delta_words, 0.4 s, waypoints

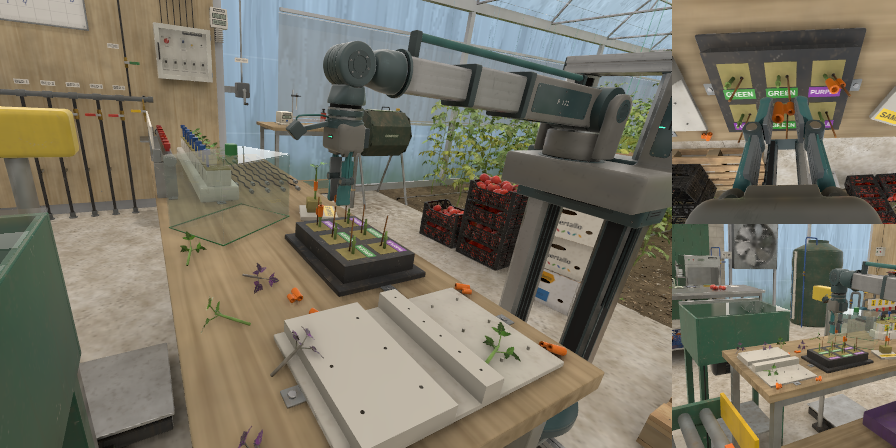R 18 180 638, 0 100 0, -47 0 88, 22. Camera 1174, 2 35 94, 100 -7 0

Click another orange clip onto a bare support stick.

R down 11 near 1 tipaway 0 close 4
